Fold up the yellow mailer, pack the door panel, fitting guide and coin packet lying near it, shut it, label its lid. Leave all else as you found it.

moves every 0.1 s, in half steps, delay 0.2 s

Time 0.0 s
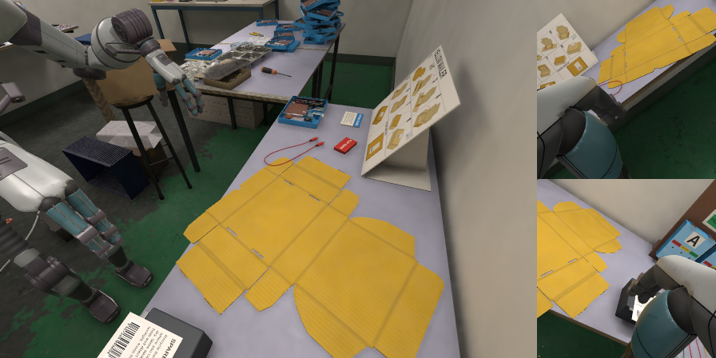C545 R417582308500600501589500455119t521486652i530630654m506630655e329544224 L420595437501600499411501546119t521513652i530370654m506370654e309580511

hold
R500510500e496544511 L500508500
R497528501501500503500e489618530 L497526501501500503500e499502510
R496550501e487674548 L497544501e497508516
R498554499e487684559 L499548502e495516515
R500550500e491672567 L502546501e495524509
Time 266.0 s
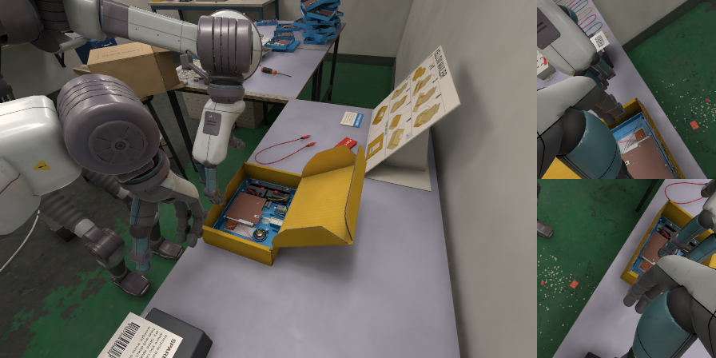C545 R450594303482587455533549581080t521508653i530608655m506608654e363529246 L470591349511595529535469588119t521514652i530371654m506370655e460561463

B493491500
hold
hold
hold
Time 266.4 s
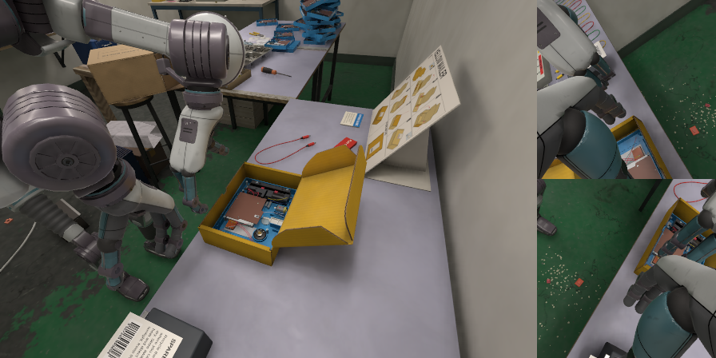C545 R442594299482587455533549581080t521508653i530608655m506608654e354529240 L463591345512595529535469588119t521514652i530371654m506370655e452560457

L500500500
hold
hold
hold
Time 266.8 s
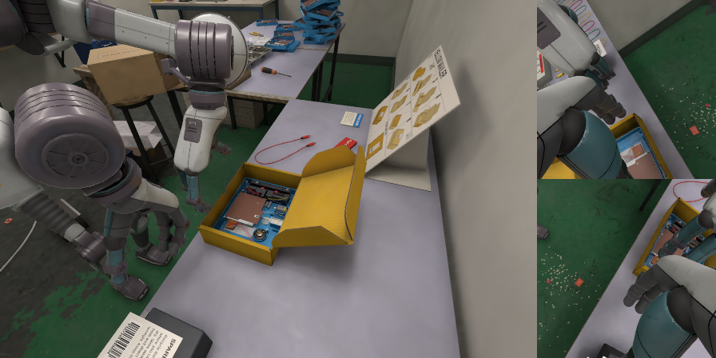C545 R443594299482587455533549581080t521508653i530608655m506608654e355529241 L464591345511595529535469588119t521514652i530371654m506370655e452561458

hold
R521494501508508494500 L530500523496488499500t500495502i500503501m500502500
R537490503519514488500 L559500544494476498500t500491502i500506501m500505500
R537490503519514488500 L567502551494476500500t500489501i500509500m500508500
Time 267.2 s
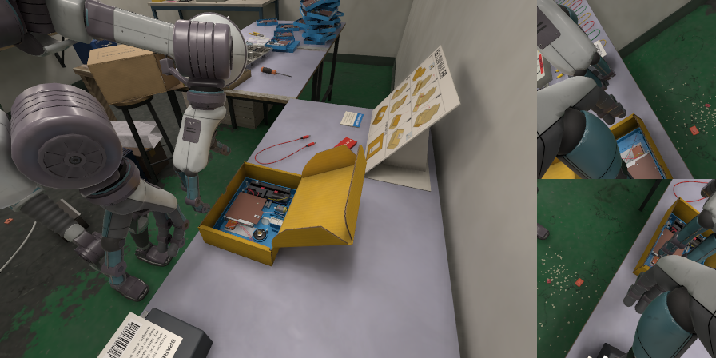C545 R443594299482588455533548581080t521508653i530608655m506608654e354529241 L464591345511595529535469589119t521513652i530372654m506370655e452561458

R529494502514512490500 L557504543494482500500t500489500i500508499m500510500
R523496500512510491500 L552504540496486499500i500505498m500511500
R525494500514510490500 L554504538496484499500i500505499m500511500
R532492501517512487500 L565506549494478498500t500498498i500508500m500510500
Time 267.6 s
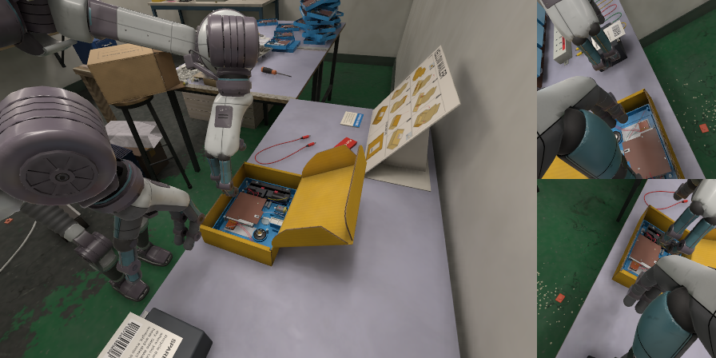C545 R451592300485594468544535582080t521508653i530608655m506608654e353531240 L476592355507596526520473594096t521499656i530384655m506381655e451561468

R542490502520516486500 L579508560492474497500t500495499i500510500m500510500e488496557
R545488503522518485500 L587508567492472497500t500492500i500510500m500505500e487494559
R547488506522518485500 L588508569492470497500i500506500m500505500e488496553
R545492503525518483500e488516498 L587510567492470497500t500495500i500504500m500505500e485500548
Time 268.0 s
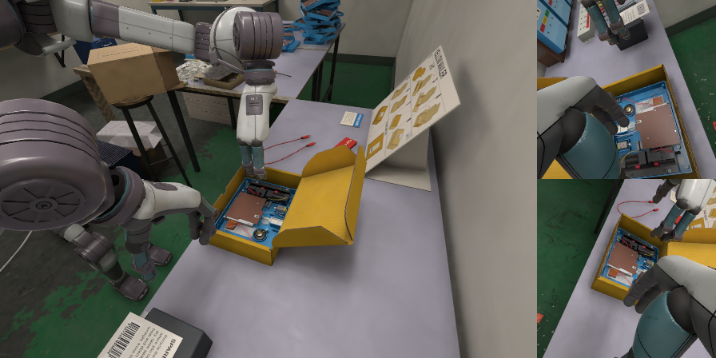C545 R458590301490598482555521581080t521508653i530608655m506608654e352534240 L490593366504597523504477597080t522494653i530394654m506394655e449561477

R544492503522518485500 L587506565491470497500t500496500e487498544
R527494501515512488500 L585508566492470497500t499500500i500501500m499500500e486498540
L584510568492470497500t500495500i500504500m500502500e488498534
L587508567493472495500t500499500i500501500m500501500
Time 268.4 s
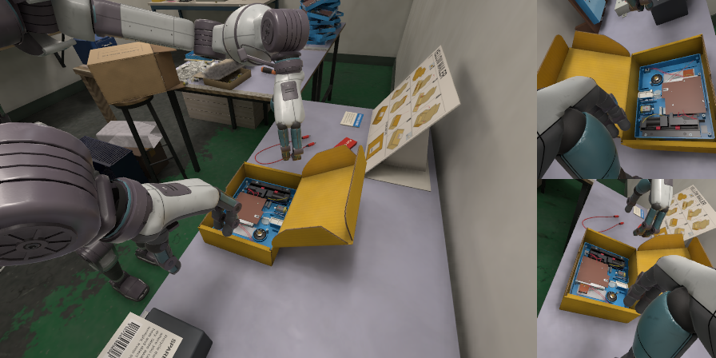C545 R468588303499600499566502575080t521508653i530608655m506608654e350537240 L508594380501598517483483597068t522487653i530399654m506399655e446560487

L587508567493472495500t500497500i500501500
L587508567493470495500t500499500i500498500m500499500
L585508566492470497500
L585508564491470497500
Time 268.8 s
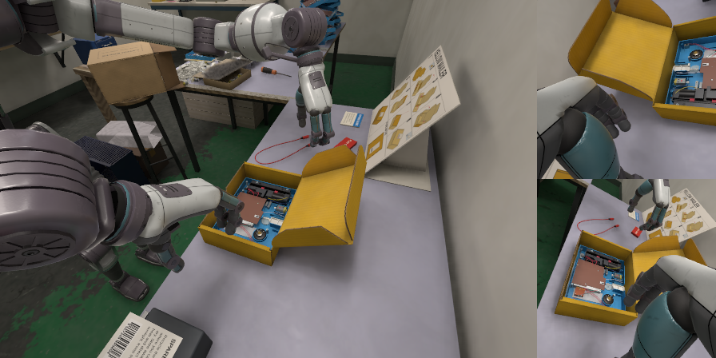C545 R468588304500600500566500575080t521508653i530608655m506608654e349537239 L526596394499599512462488592065t521485653i530401654m506400655e444560492

L585510564491470495500e499494510
L584516564493470495500
L579522560493472495500
L567538551495476496500
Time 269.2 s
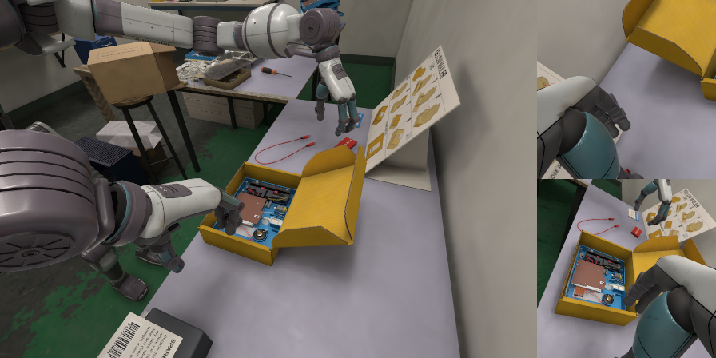C545 R468588303500600500566500575080t521508653i530608655m506608654e349537239 L544598408498600506443494582065t521485653i530399654m506399655e443559494

L555550543497482497500
L545564535497486497500
L539566529497486497500
L522546516
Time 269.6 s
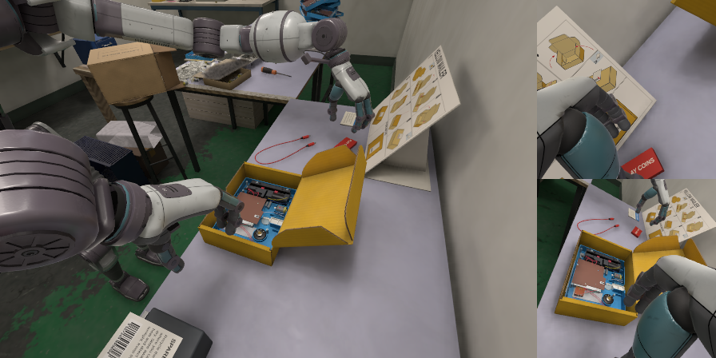C545 R468588303500600500566500575080t521508653i530608655m506608654e349537239 L557606418499600501431498572065t521485653i530399654m506399655e443560493

L508518503
hold
hold
hold
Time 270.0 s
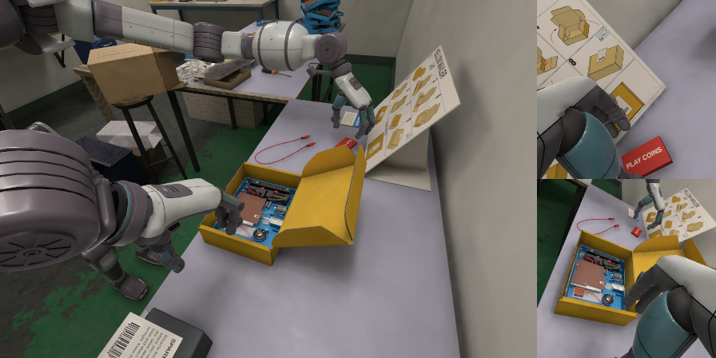C545 R469588304500600500566500575080t521508653i530608655m506608654e349537239 L561614422499600500427499568065t521485653i530399654m506399655e443564491

L500500500
L501512498
L502534494
L503550492500502500500
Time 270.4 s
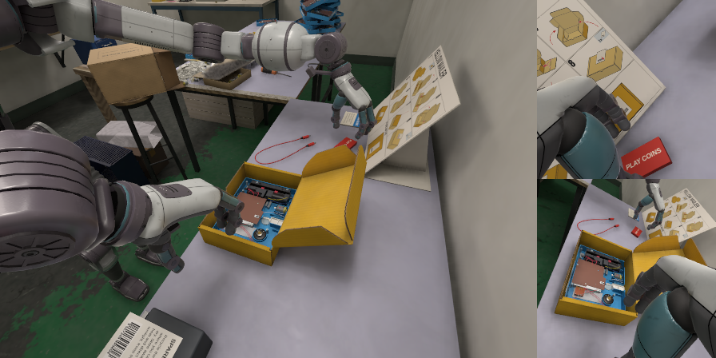C545 R468588303500600500566500575080t521508653i530608655m506608654e349537239 L561614421500600500427500569065t521485653i530399654m506399655e443564491

L502552494e500514489
L501544498
L500534500
L500526500
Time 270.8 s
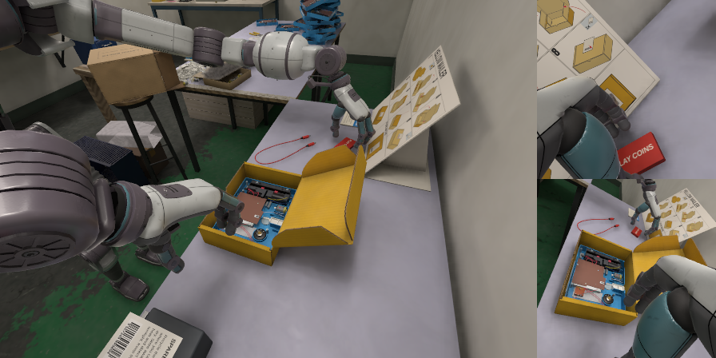C545 R468588303500600500566500575080t521508653i530608655m506608654e349538239 L562623420500600500428500569065t521485653i530399654m506399655e443566488

L500520500
L501514498
L498512499500502500500
hold
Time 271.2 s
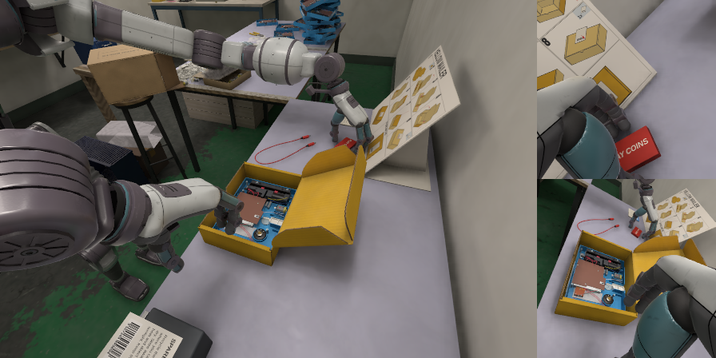C545 R468587303500600500566500575080t521508653i530608655m506608654e349538239 L562628420500600500428500569065t521485653i530400654m506400654e442569487

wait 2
L500508500t500496500i501503500m500503500
L500506500t500493500i501507500m500507500
L501502498t500490500i500510500m500510500
L498500499t500489500i500512500m500511500
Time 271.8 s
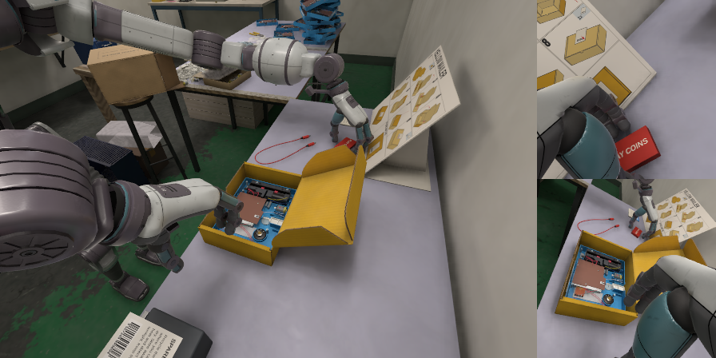C545 R468588303500600500566500575080t521508653i530608655m506608654e349538239 L562628420501600499428501569062t522483653i530400654m506401654e442569487

Lt500490500i500511500m500511500
Lt500492500i500504500m500505500
Lt500500499i500501500m500500499
Lt500495499i500503499m500501499
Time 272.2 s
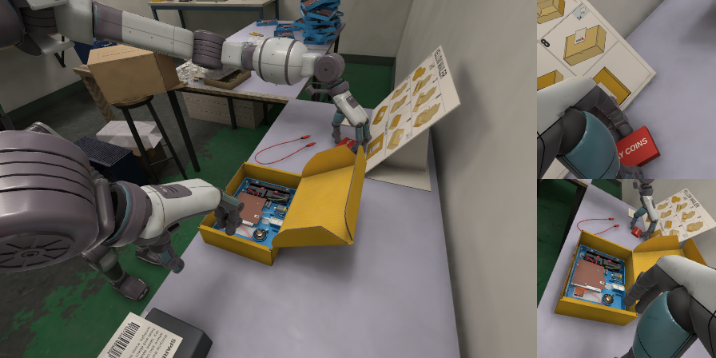C545 R468588303500600500566500575080t521508653i530608655m506608654e349538239 L562627420500600500428500570042t522474653i530411655m506412655e442569487

Lt500489498i500507499m500504499
L500500500t501487498i500508499
L500490500t501486497i500509498m500506498
L500478500i500510498m500507498
L503458499
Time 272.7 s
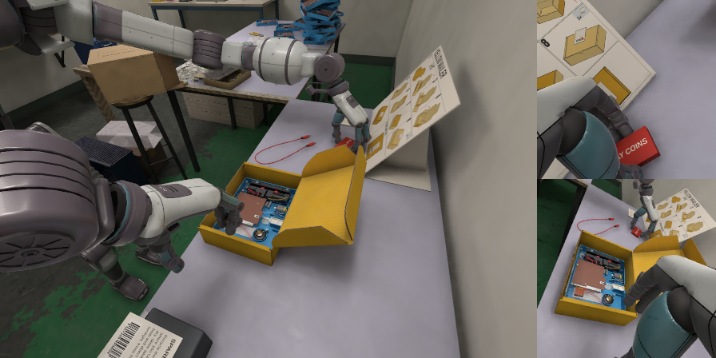C545 R468588303500600500566500575080t521508653i530608655m506608654e349538239 L562627420500600500428500570040t522472653i530412655m506412655e442569487

L503444499
L500430500
L499430502
L501452503
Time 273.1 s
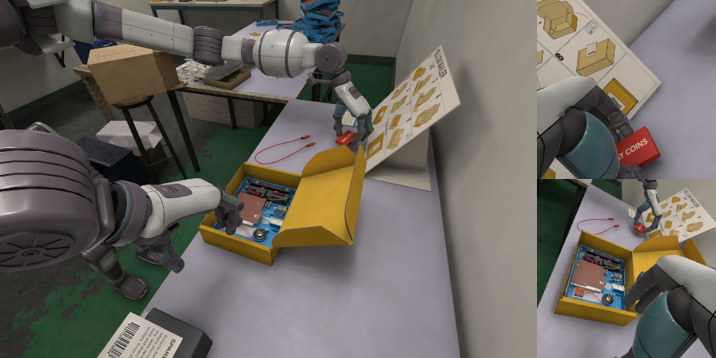C545 R468588303500600500566500575080t521508653i530608655m506608654e349538239 L562618420500600500428500570040t522473653i530413654m505413654e443566488

L500484500
hold
hold
L462480489500496500500e487494538
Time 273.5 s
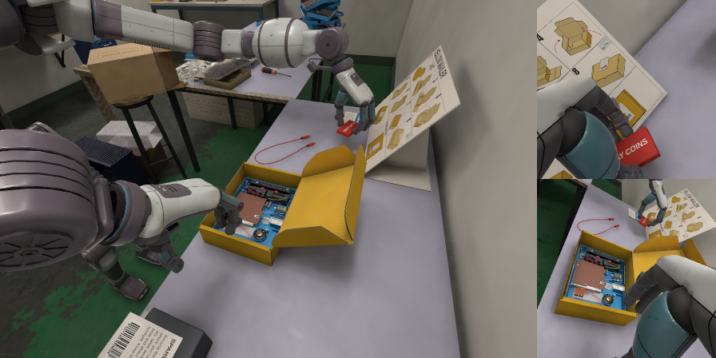C545 R468588303500600500566500575080t521508653i530608655m506608654e349538239 L562610420500600500428500570040t522473653i530413654m505413654e444563490

L421458476500494500500
L402450472500492500500
L404456466499492502500
L411466452499492502500
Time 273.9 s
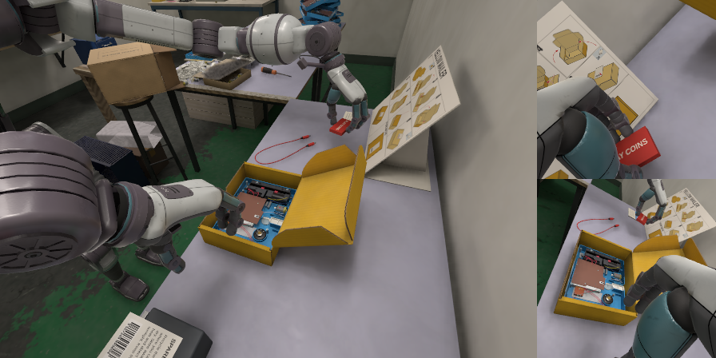C545 R469588303500600500566500575080t521508653i530608655m506608654e349538239 L552605417501600500426500568040t522473653i530413654m505413654e441562497

L418478439499492502500
L423490424499490502500
L428496417499488502500e506510483
L430498409499488502500e511512470
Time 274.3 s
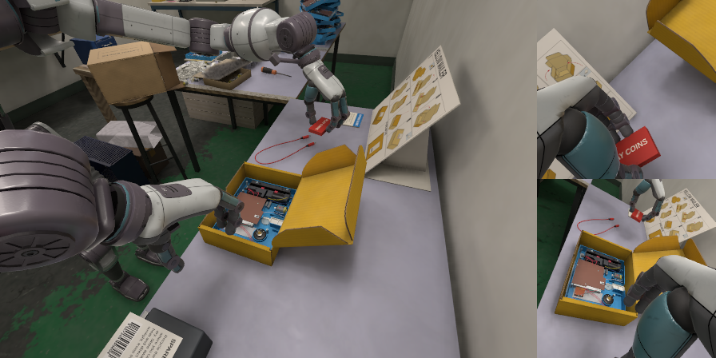C545 R468588303500600500566500575080t521508653i530608655m506608654e349538239 L534599406501600500422500563040t522473653i530413654m505413654e436562505

L431498408500488500500e513516462
L430502409500488500500e513520456
L430502409500488500500
L432498410500488500500
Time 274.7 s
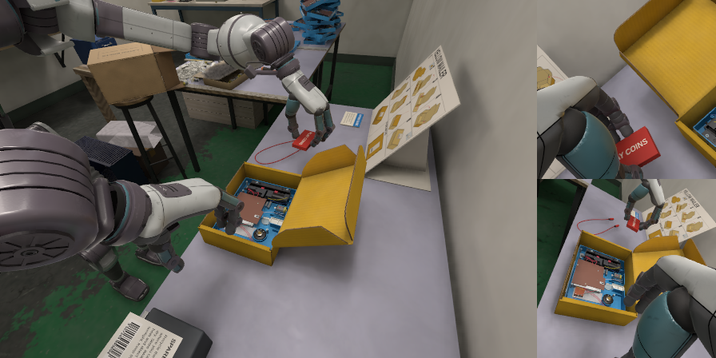C545 R468588303500600500566500575080t521508653i530608655m506608654e349538239 L517599385500600500416500554040t522473653i530413654m505413654e439566498

L430500409502488501500
L428502409501488503500
L428504409500488500500e513520428
L429508418500488500500e510518431
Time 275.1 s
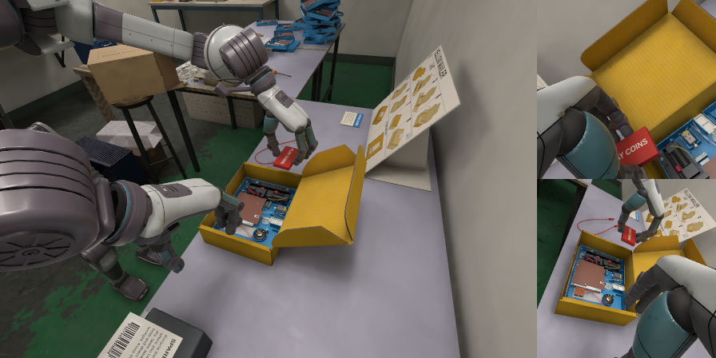C545 R468588303500600500566500575080t521508653i530608655m506608654e349538239 L503598366500600500411500546040t522473653i530413654m505413654e442572484

L433510425500490500500e506520434
R500500500 L435516432502492501500e503524437
L440518441502492501500e499524442
L460512463500494500500e498516463
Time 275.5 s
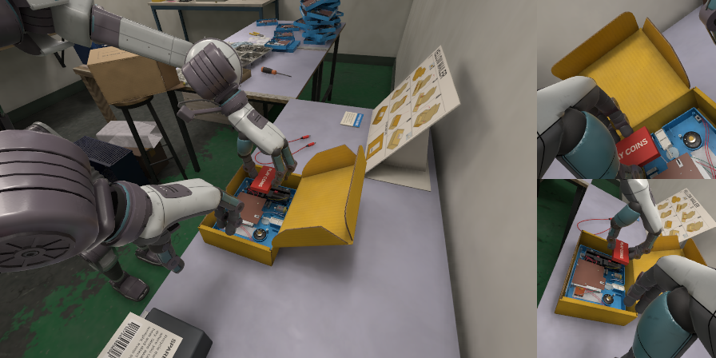C545 R468588303500600500566500575080t521508653i530608655m506608654e349538239 L489601350500600500408500539040t522473653i530413654m505413654e443576471

L484506486
hold
hold
L502524501
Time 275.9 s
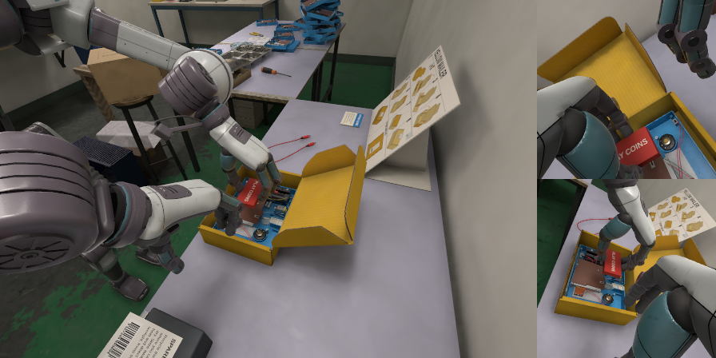C545 R468588303500600500566500575080t521508653i530608655m506608654e349538239 L484602345500600500407500537040t522473653i530413654m505413654e443578466

L500550500
L500564500
L500560500
L499554502e489516507
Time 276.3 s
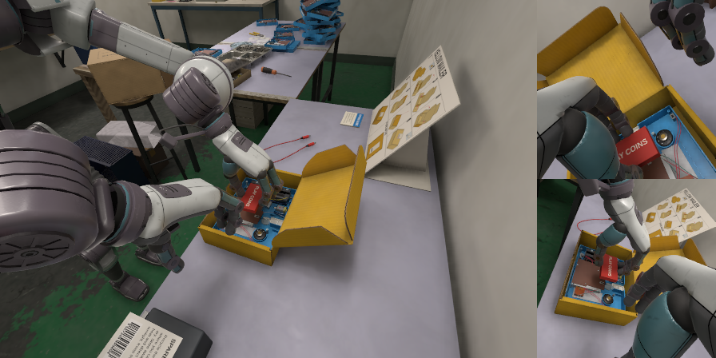C545 R468588303500600500566500575080t521508653i530608655m506608654e349538239 L485609345499600500407500537040t522473653i530413654m505413654e442580466

L499546502
L500534500
L498528499t500489498i500507499m501504499
L500514500t500496500i500502500m500501500
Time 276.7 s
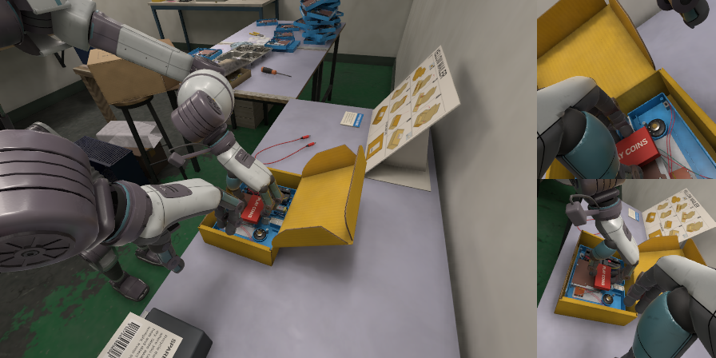C545 R468588303500600500566500575080t521508653i530608655m506608654e349538239 L485619345500600500407500537040t522473653i530413654m505413654e439584468

Lt500501500i500499500m499500500
Lm500499500
Li500499500
Lt500501500i500499500m500499500
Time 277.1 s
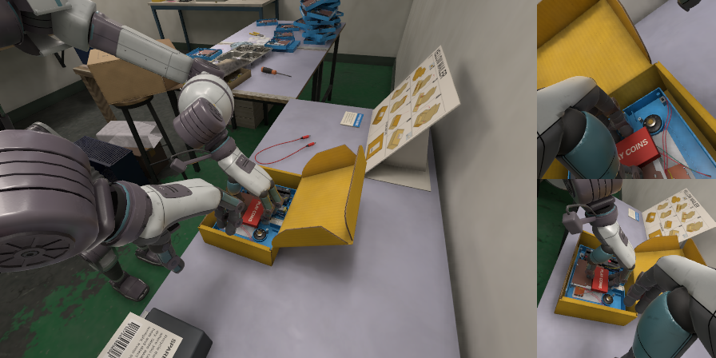C545 R468588303500600500566500575080t521508653i530608655m506608654e349538239 L485622345500600500407500537043t521475653i530412655m505412655e438586468

Lt500503500i500497500m500497500
Lt500507500i500493500m500493500
Lt500505500
Lt500502500
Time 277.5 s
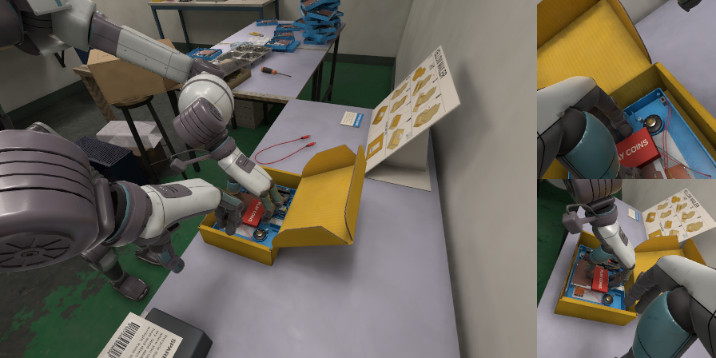C545 R468588303500600500566500575080t521508653i530608655m506608654e349538239 L485622345500600500407500537050t521478653i530408655m506408655e438586468

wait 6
L500496500
L500474500
L501444498
L501414498e522464491
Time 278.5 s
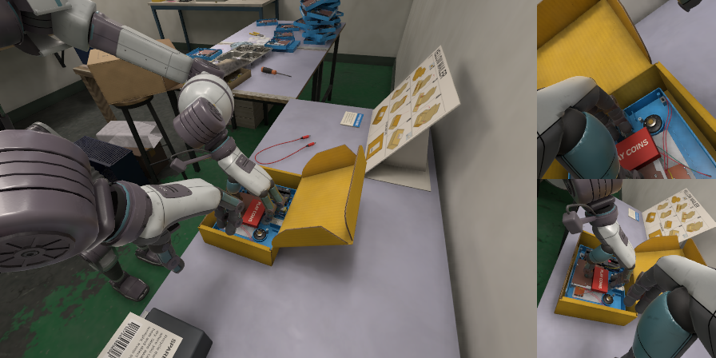C545 R468588303500600500566500575080t521508653i530608655m506608654e349538239 L485622345500600500407500537056t521480653i530404655m506404655e438586468

L501404498e527458488
L502432501
hold
L500498500
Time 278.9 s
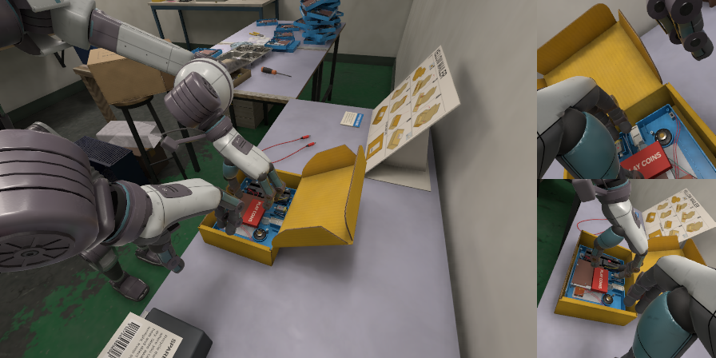C545 R468587303500600500566500575080t521508653i530608655m506608654e349537239 L485606345500600499407500537056t521480653i530404655m506404655e442580467

hold
L500498506t500501500i500499500m500499500
L496488541t500504500i500495500m500495500
L496478577t500508500i500492500m500492500
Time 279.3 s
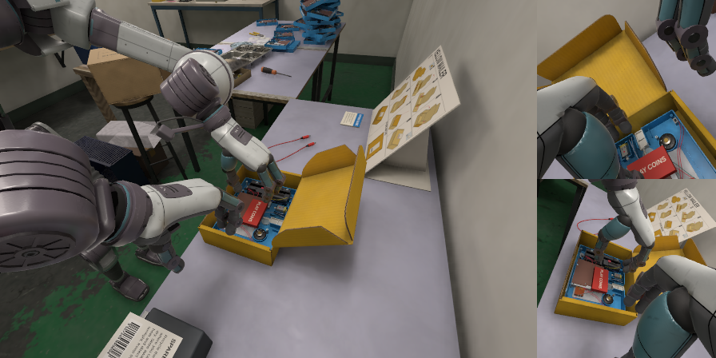C545 R469588303500600500566500575080t521508653i530608655m506608654e349538239 L485603345500600500407500537056t521480653i530404655m506404655e443579466

L508476598t500510500i500490500m500490500e488480589
L521482597t500510500i500491500m500490500e487474591
L541490593e484472588
L556496592502502501500m500497500
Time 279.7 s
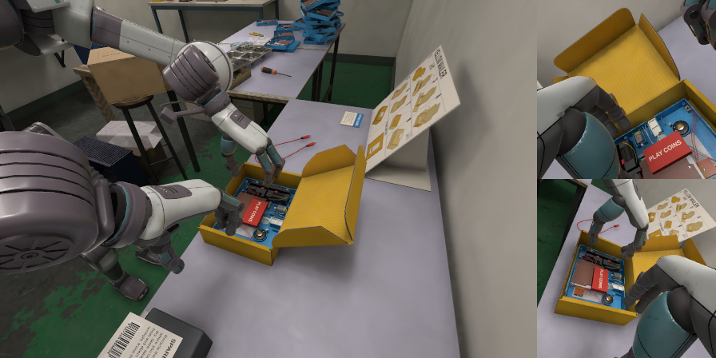C545 R468588303500600500566500575080t521508653i530608655m506608654e349538239 L484600357500600500407500537071t521488653i530396655m506396655e441577478

L568498590
L570500589
L569500586
L567500585e483472560
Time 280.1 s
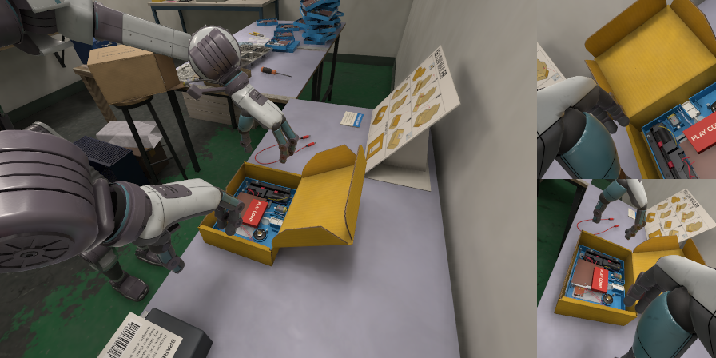C545 R468588303500600500566500575080t521508653i530608655m506608654e349537239 L496598379500600500407500538084t521494653i530390655m506390655e436570498

L567500585500502500500
L569500586
L569498586
L567500585
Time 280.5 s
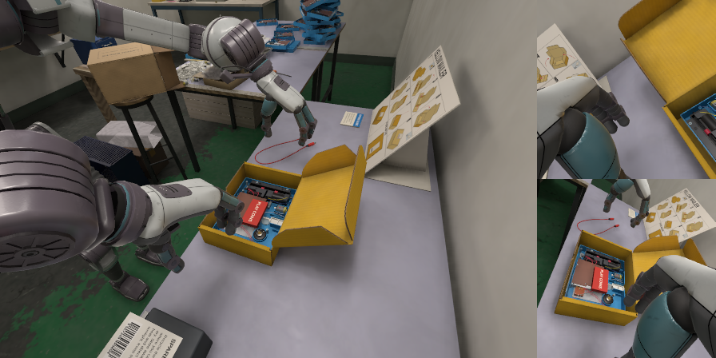C545 R468588303500600500566500575080t521508653i530608655m506608654e349538239 L508598395500600501408500538084t521494653i530390655m506390655e433566507

L567500585498500499500e485476535
L567502585e489476530
L567498585
L567500585500502500500
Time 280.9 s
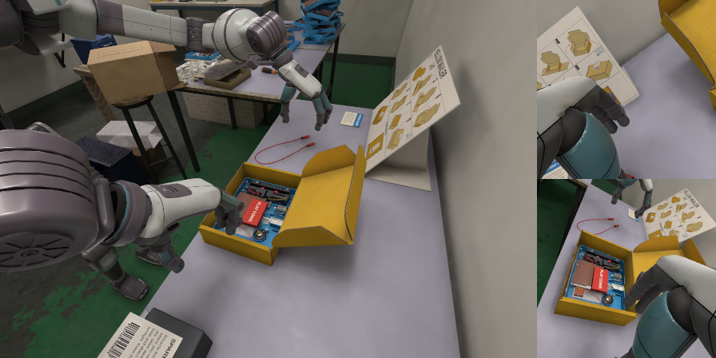C545 R468588303500600500566500575080t521508653i530608655m506608654e349538239 L522598413500600500408500539084t521494653i530390655m506390655e430562515

L568500584
L568500584
L567502585
L568500584501500498500e504486501
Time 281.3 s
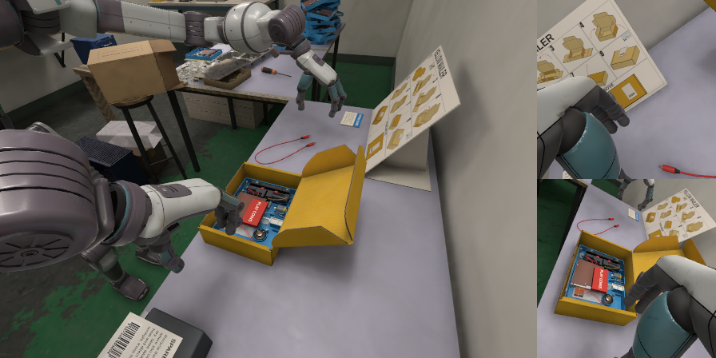C545 R468588303500600500566500575080t521508653i530608655m506608654e349538239 L538598433499600500408499540084t521494653i530390655m506390655e428558519

L566504578e508488494
L566508570e514494484
L567522558e521502471
L570530548501502498500
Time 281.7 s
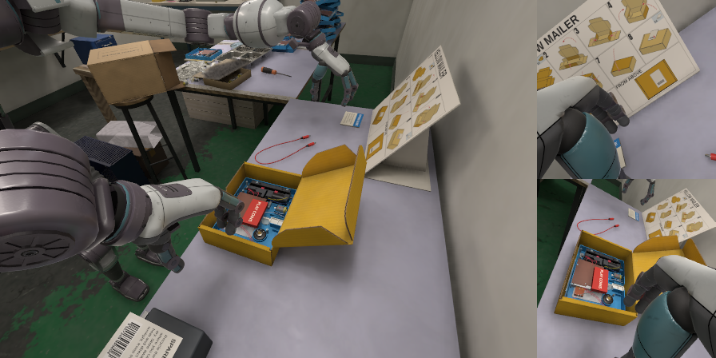C545 R468587303500600500566500575080t521508653i530608655m506608654e349538239 L550599448500600500409500540084t521494653i530390655m506390655e429556518

L571542538
L572548530
L572550525
L567548522
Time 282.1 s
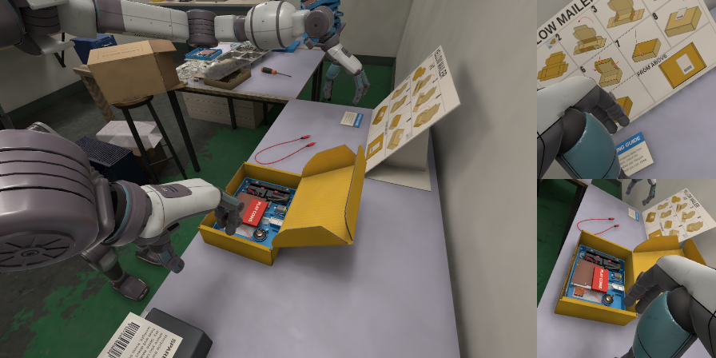C545 R468588303500600500566500575080t521508653i530608655m506608654e349538239 L566606460499600499409500541084t521494653i530390655m506390655e437558506

L542530513
hold
hold
L498498499
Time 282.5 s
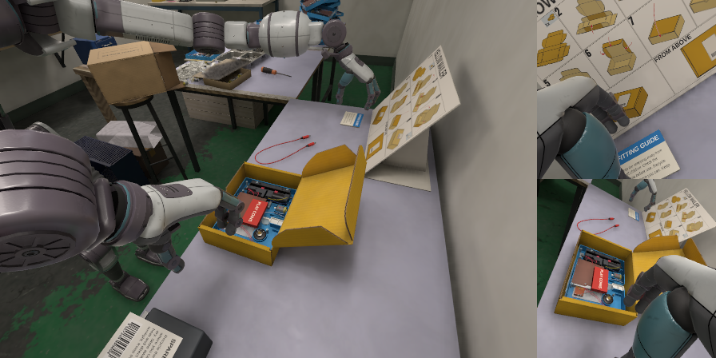C545 R469588303500600500566500575080t521508653i530608655m506608654e349538239 L578614465499600499409500541084t521494653i530390655m506390655e443557495

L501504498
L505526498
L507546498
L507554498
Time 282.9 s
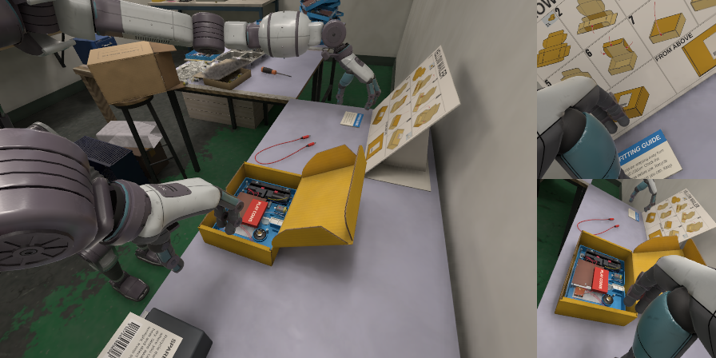C545 R468587303500600500566500575080t521508653i530608655m506608654e349538239 L577613465500600500409500541084t521494653i530390655m506390655e443558495

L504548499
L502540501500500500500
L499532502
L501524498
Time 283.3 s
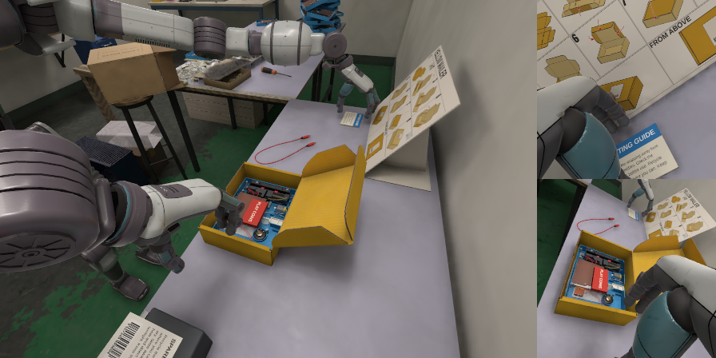C545 R469588303500600500566500575080t521508653i530608655m506608654e349538239 L579624464500600500409500541084t521494653i530390655m506390655e444561490

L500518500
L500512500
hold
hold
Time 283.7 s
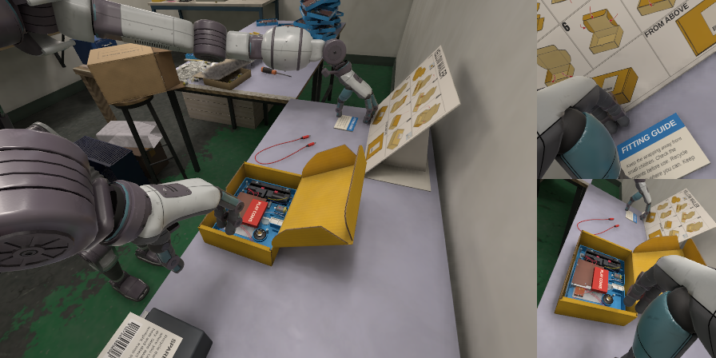C545 R468587303500600500566500575080t521508653i530608655m506608654e349538239 L579627464500600500409500541084t521495653i530390655m505390655e445562488

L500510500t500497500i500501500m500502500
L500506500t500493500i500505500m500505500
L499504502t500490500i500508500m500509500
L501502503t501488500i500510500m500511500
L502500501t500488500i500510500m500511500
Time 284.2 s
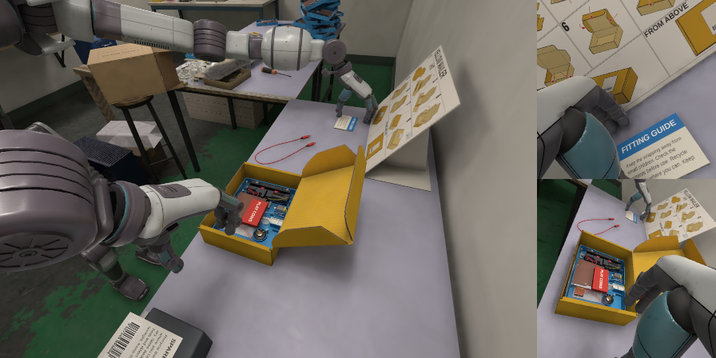C545 R468588303500600500566500575080t521508653i530608655m506608654e349538239 L579627464500600500409500541079t521492653i530394655m505393654e445562488

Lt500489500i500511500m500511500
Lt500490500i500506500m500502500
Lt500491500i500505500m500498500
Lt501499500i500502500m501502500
